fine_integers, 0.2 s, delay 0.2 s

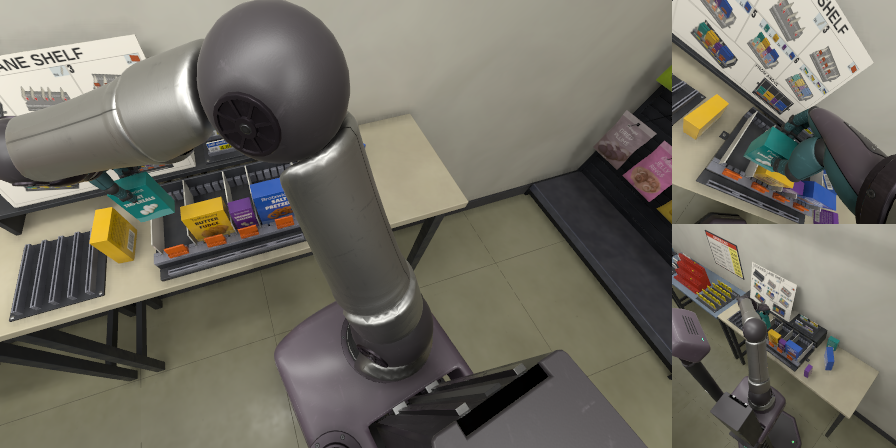R 507 294 219, -2 -9 -100, 98 -18 0, 28, tips 15 25 124, 23 68 125, 6 68 125, -10 43 56, -22 42 51. Base. Camera 2 124 694, 45 -24 -86, -47 -88 0
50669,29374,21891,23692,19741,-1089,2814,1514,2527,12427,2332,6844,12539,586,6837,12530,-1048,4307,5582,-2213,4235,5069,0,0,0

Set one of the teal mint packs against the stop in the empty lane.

50742,29793,20873,23609,19893,-970,1363,1733,5238,11523,2177,5392,12117,545,5508,12032,-1071,4336,5575,-2175,4235,5065,-6,15,0
